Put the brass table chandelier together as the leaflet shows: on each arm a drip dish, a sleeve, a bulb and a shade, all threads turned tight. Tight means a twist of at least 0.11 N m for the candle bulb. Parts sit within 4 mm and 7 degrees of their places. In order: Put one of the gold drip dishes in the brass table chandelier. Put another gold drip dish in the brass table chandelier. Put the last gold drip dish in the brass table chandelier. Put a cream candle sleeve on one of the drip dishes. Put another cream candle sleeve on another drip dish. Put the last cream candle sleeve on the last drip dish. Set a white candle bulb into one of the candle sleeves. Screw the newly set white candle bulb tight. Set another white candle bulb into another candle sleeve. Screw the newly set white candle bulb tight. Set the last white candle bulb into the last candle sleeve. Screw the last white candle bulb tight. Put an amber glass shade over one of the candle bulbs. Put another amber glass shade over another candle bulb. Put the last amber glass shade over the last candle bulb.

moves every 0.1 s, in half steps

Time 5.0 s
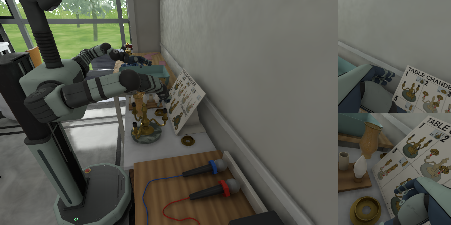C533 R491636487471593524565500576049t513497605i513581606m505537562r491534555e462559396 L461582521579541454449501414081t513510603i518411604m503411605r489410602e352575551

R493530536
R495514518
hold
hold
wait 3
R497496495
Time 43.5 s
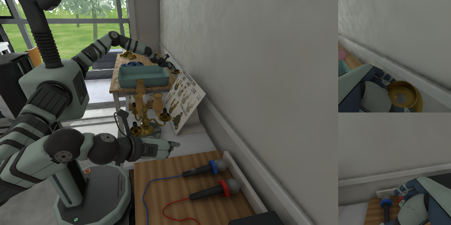C533 R500589346523557579596500471047t512499604i512579605m505537562r491534555e401585302 L511607566571570487482500402036t513494605i512429606m505463553r492465547e411544532

B485478536
L493492494 B478468552
B474461562
B472458565
B474460562
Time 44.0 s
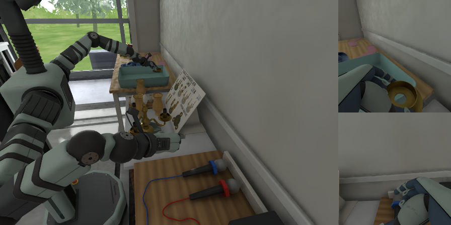C533 R504588353509557582599500489047t512499604i512579605m505537562r491534555e416585292 L476606571572569500500500400036t513494605i512429606m505463553r492465547e383543520

B478467552
B484477538
B492489519
hold
hold
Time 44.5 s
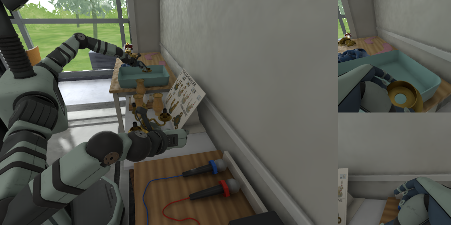C533 R507589357500557582600500500047t512499604i512579605m505537562r491534555e426584287 L455606571571570508511501401036t513494605i512429606m505463553r492465547e369544510

hold
hold
hold
hold
hold
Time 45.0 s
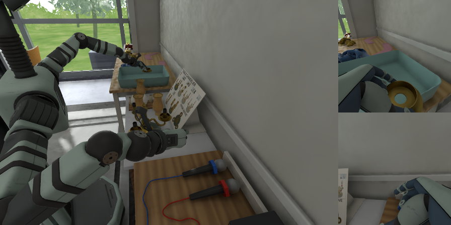C533 R507589358500557582600500500047t512499604i512579605m505537562r491534555e426585287 L455606571571570508511500401036t513494605i512429606m505463553r492465547e368544510

hold
L496498473500506500500
L495496441500512500500
L494496410500522500500
L492498391500528500500
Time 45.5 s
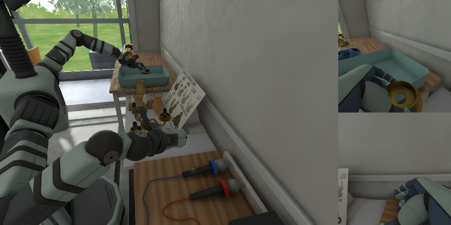C533 R507589358500557582600500500047t512499604i512579605m505537562r491534555e426585287 L454606557572570500500500400036t513494605i512429606m505463553r492465547e364540510

L492498383500534500500
L493498380500540500500
L494498377500544500500
L495500379499544498500
L495500379499544498500
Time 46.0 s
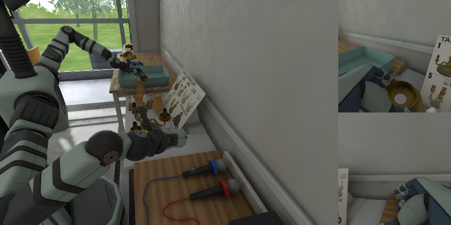C533 R507589358500557582600500500047t512499604i512579605m505537562r491534555e426585287 L453606525568569475465501407036t513494605i512429606m505463553r492465547e353535510

L495500379498546501500
L495500379498546501500
R497498499 L495502379500544500500
L495506379500542500500e510504502
L496508381500538500500
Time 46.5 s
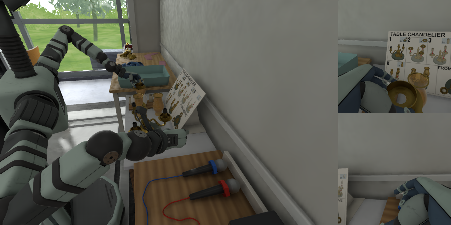C533 R507589358500557582600500500047t512499604i512579605m505537562r491534555e426584287 L452607492552570451431500427036t513494605i512429606m505463553r492465547e352535510

L496512390500532500500
L497512402500526500500
L497510427498518501500
L496506449497512499500
L495502474
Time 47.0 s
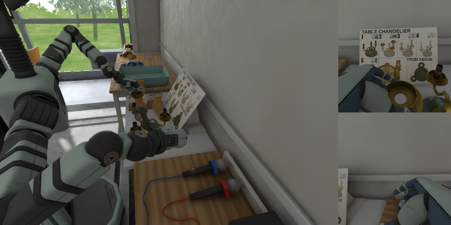C533 R507589357500557582600500500047t512499604i512579605m505537562r491534555e426584287 L452610472543570442420500440036t513494605i512429606m505463553r492465547e359534508

hold
hold
hold
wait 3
L497500503
hold
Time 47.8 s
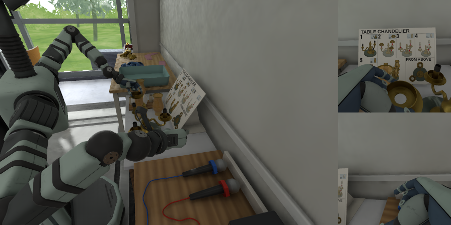C533 R507589358500557582600500500047t512499604i512579605m505537562r491534555e426584287 L452610472543569442419500441036t513494605i512429606m505463553r492465547e360535508

hold
hold
L492502473
L485508448501502497500
L482514442
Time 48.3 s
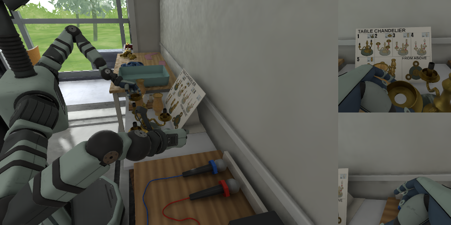C533 R507589358500557582600500500047t512499604i512579605m505537562r491534555e426584287 L450611466543569442419500441036t513494605i512429606m505463553r492465547e362534507

L485518454
L490520474
L494520492
L498518501
L499516503
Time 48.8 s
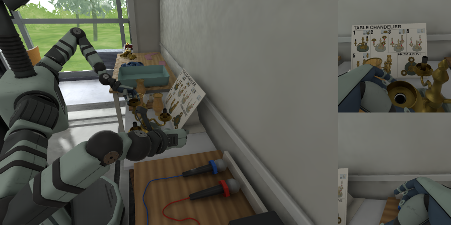C533 R507589358500557582600500500047t512499604i512579605m505537562r491534555e426584287 L449617460543569442419501441036t513495605i512429606m505463553r492465547e367537507

hold
hold
hold
L496520502
L496542502
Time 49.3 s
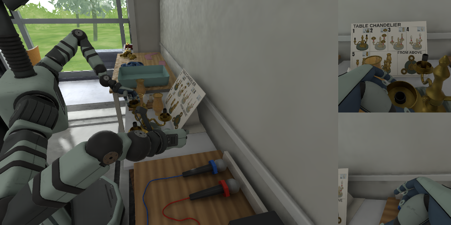C533 R507589357500557582600500500047t512499604i512579605m505537562r491534555e426584287 L449620460543569442419501441036t512495605i512429606m505463553r492465547e369539508

L496554502500498500500
L498550501
L497540499
L496528500
L496512502
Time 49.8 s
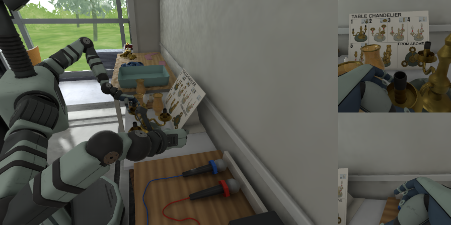C533 R507589358500557582600500500047t512499604i512579605m505537562r491534555e426584287 L449631460543569442419501441036t512495605i512429606m505463553r492465547e374549510

hold
L498498501
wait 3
Lt500493500i500507500
Lt500501500i500501500
Li500499500
L496496502
L493478508t500501500i500499500
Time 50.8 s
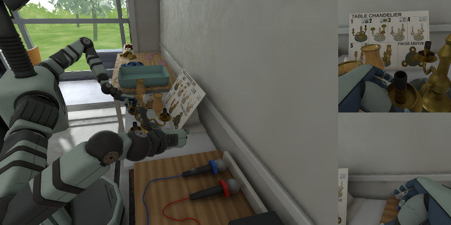C533 R507589358500557582600500500047t512499604i512579605m505537562r491534555e426584287 L449631460543569442419501441039t512497604i512427606m505463553r492465547e374550510

L488454517t500498500i500501500m500501509r500501508
L489430534t501492500i501507500m500501508r500501507
L490418551t501486500i501513500m500500504r500500503e423446500
L497422565t501484499i502514499m500500498r500500498
L503438578t500501500i500498500m500499502r500500502
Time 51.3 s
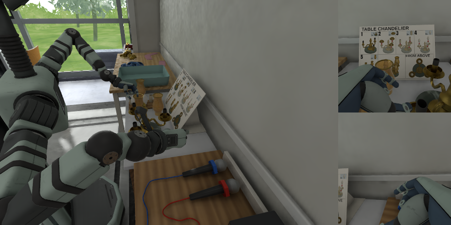C533 R507589357500557582600500500047t512499604i512579605m505537562r491534555e426584287 L447613472544569442419501441019t513483604i514440605m505464559r492466552e358538510

L509456597t499503500i499495500
L514468612500496500500
L513482619501476502500
L510496618503454503500
L508514609503438503500
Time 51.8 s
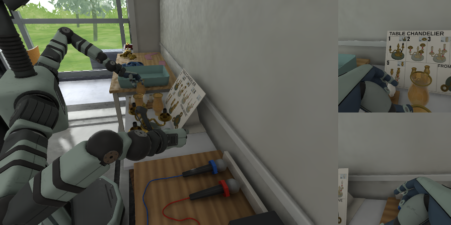C533 R507589358500557582600500500047t512499604i512579605m505537562r491534555e426584287 L451608502554570453434501425028t512488605i512433605m505463562r492466555e349537511

L508532600502430504500
L509556591501424506500
L510574584503420505500
L509582568502428504500
L509580553502440504500
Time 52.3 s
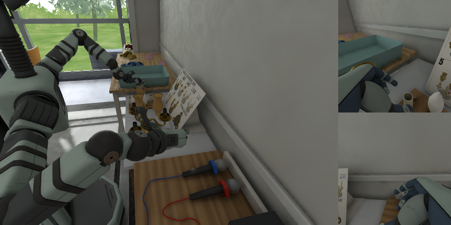C533 R508589358500557582600500500047t512499604i512579605m505537562r491534555e426584287 L454625525568573495493499400028t512488605i512433605m505463562r492466555e370538507

L504566538501458502500
L500550524501472502500
L499526512500486500500
hold
L497500499
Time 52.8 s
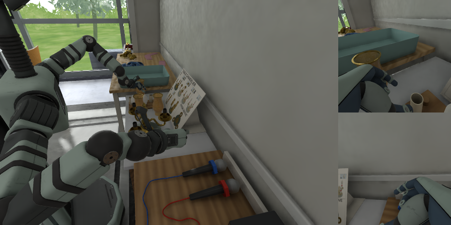C533 R507589358500557582600500500047t512499604i512579605m505537562r491534555e426585287 L455633530567574507510500401028t512488605i512433605m505463562r492466555e382546504

L497500499
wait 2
L503510503
L511522504
L516530506
L520532504
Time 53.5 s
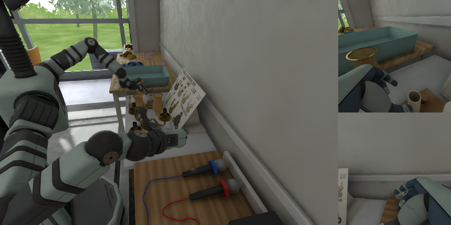C533 R507589358500557582600500500047t512499604i512579605m505537562r491534555e426584287 L457637531567574507510500401028t512488605i512433605m505463562r492466555e385550504

L526534504
L529536502
L525530502
L516520501
L507508501
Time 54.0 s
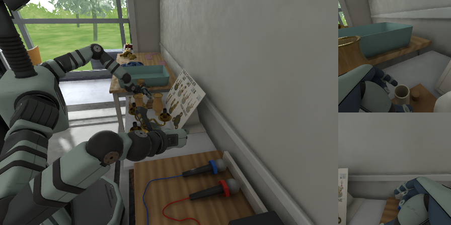C533 R507589358500557582600500500047t512499604i512579605m505537562r491534555e426585287 L464645531567574507510500401028t512488605i512433605m505463562r492466555e392557501

hold
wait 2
Lt500497500i500502500
Lt500494500i500506500
Lt500491500i500509500
Lt500489500i500511500
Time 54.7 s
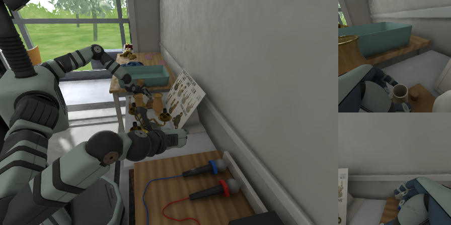C533 R507589358500557582600500500047t512499604i512579605m505536562r491534555e426585287 L464646531567574507510500401021t513484605i512438606m505463562r492466555e392558501

Lt500499500i500503500
Lt500494499i501507499m500501499r500500499
Lt501492498i502509498m500500497r500500497
hold
Lt501491498i501509498m500500497
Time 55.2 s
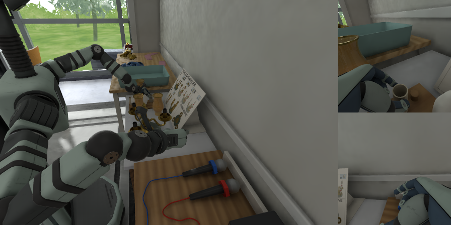C533 R507589358500557582600500500047t512499604i512579605m505537562r491534555e426585287 L464646531567574507510500401013t513479604i513443606m505463560r492466553e392558501

L498494501m500500497r500500498
L497474499r500500498
L500446496500504500500m500500497r500500498
L506416480500518500500
L511396466500532500500m500500498r500500498e451428507
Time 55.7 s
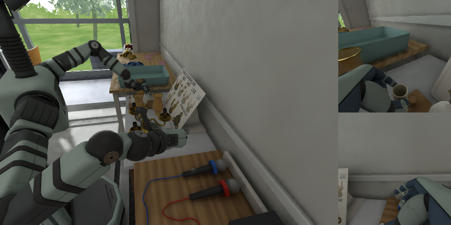C533 R507589358500557582600500500047t512499604i512579605m505537562r491534555e426585287 L465638530567574505508500400013t513479604i513443606m506463556r492466551e388550501

L515384456500542500500m500500498e437424507
L518384448500548500500e437432502
L523396435500552500500m500500498r500499498e448444497
L528414423500556500500e463460495
L534436407500558500500e484478494
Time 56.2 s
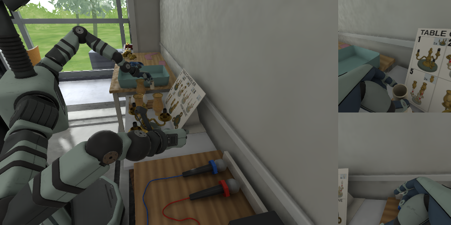C533 R507589358500557582600500500047t512499604i512579605m505537562r491534555e426585287 L471609513562574475463500407013t513479604i513443606m506463553r492465548e374534501

L540456396500560500500
L546474384500560500500m500499499r500499499
L548488379500562500500
L547498377500560500500
L547500377500556500500
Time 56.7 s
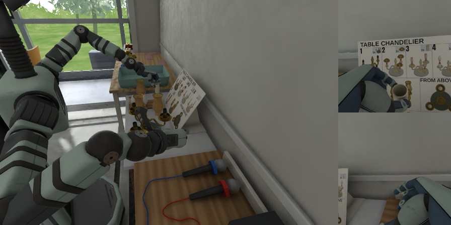C533 R507589358500557582600500500047t512499604i512579605m505537562r491534555e426585287 L483603482540575447420500440014t513479604i513443606m506462552r492464547e381534497

L543498383499548498500
L537498395499540498500
L527498419499528498500
L518498443498516501500
L507500472498508501500
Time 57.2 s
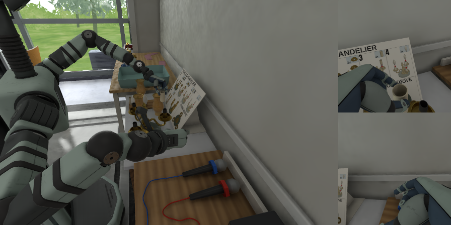C533 R507589357500557582600500500047t512499604i512579605m505537562r491534555e426585287 L492603457521575437405500468014t513479604i513443606m506462552r492464547e393538489

L500498491
hold
hold
L504502476
L509508452501498497500
